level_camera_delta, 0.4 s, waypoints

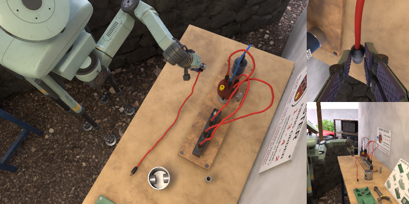R 100 1039 597, 46 86 23, -88 40 27, 20. Camera 1145, -10 92 38, 99 11 0

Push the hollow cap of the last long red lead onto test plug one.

R504470427442474495490
